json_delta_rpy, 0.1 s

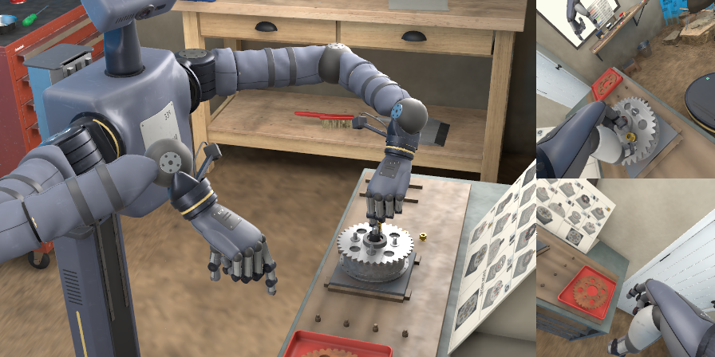R 459 -323 1102, 0 0 -100, 100 0 0, 56, tips 15 -1 125, 15 95 126, 6 44 74, -10 40 65, -22 39 59. L 543 121 973, 0 1 -100, 9 100 1, 9, tips 16 -30 125, 16 -63 126, 7 -45 64, -10 -42 57, -22 -41 51. Base. Camera 939 -1207 1826, -38 79 -48, 91 42 -4

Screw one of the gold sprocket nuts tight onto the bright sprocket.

{"right": {"grip": 0.59}, "left": {"position": {"x": 0.3, "y": 0.1, "z": -0.3}, "rotation": {"roll": -0.1, "pitch": -0.1, "yaw": 9.3}, "thumb": {"thumb_x": -1.1, "thumb_y": -0.5, "thumb_z": -1.0}, "index": {"index_x": -0.8, "index_y": -1.1, "index_z": -0.1}, "middle": {"middle_x": 0.0, "middle_y": 0.0, "middle_z": 1.2}, "ring": {"ring_x": 0.1, "ring_y": -0.3, "ring_z": 1.0}, "little": {"little_x": -0.1, "little_y": 0.4, "little_z": 1.3}}}
